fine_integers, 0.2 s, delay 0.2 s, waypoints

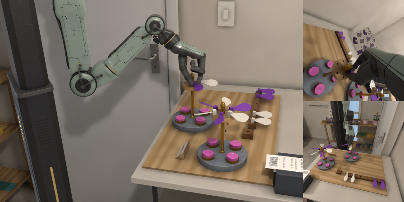R 455 -182 1054, -4 -29 -96, 96 -27 4, 0, tips 20 43 148, 22 69 150, 8 54 76, -13 51 68. Base. Camera -270 -1365 1622, 38 83 -42, 90 -44 -6
45534,-18237,105379,23292,17538,-3001,0,1966,4270,14804,2187,6874,14991,847,5387,7558,-1334,5114,6798,0,0,0

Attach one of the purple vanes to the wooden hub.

46354,-18327,105360,20654,20281,-2585,92,2048,5079,14560,2344,6062,14748,844,5386,7544,-1331,5079,6830,27,0,-5
